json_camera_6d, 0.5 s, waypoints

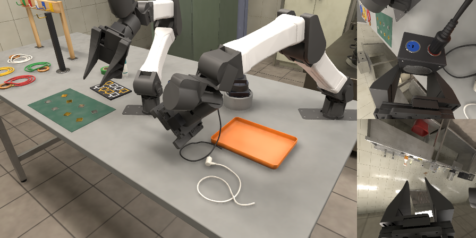R -203 -97 676, -32 73 -60, 90 44 6, 40. L -14 7 751, -57 39 72, 59 81 4, 60. Camera 488, -4 -85 -52
{"right": {"position": [-0.203, -0.097, 0.676], "rotation": [-0.309, 0.519, 0.797, 0.897, 0.438, 0.062], "gripper": 0.040}, "left": {"position": [-0.014, 0.007, 0.751], "rotation": [0.567, -0.450, 0.691, 0.592, 0.805, 0.039], "gripper": 0.060}}

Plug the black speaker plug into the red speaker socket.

{"right": {"position": [-0.243, -0.103, 0.690], "rotation": [-0.230, 0.481, 0.846, 0.862, 0.504, -0.053], "gripper": 0.040}, "left": {"position": [-0.014, 0.007, 0.770], "rotation": [0.741, -0.153, 0.654, 0.405, 0.879, -0.253], "gripper": 0.050}}
